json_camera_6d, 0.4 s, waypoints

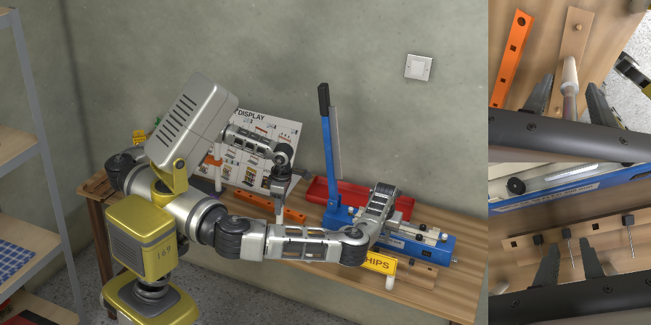R 435 235 1805, 12 69 72, 90 24 -37, 29. L 121 150 1920, -1 84 54, -30 51 -80, 48. Base. Camera 1294, 0 -84 -54
{"right": {"position": [0.435, 0.235, 1.805], "rotation": [0.430, -0.686, 0.587, 0.895, 0.241, -0.374], "gripper": 0.029}, "left": {"position": [0.121, 0.150, 1.920], "rotation": [0.954, 0.166, -0.249, -0.300, 0.514, -0.803], "gripper": 0.048}, "base": [0.000, 0.000, 0.000]}

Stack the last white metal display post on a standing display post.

{"right": {"position": [0.435, 0.235, 1.805], "rotation": [0.430, -0.686, 0.587, 0.895, 0.241, -0.375], "gripper": 0.029}, "left": {"position": [0.122, 0.145, 1.917], "rotation": [0.954, 0.166, -0.249, -0.300, 0.514, -0.803], "gripper": 0.000}, "base": [0.000, 0.000, 0.000]}
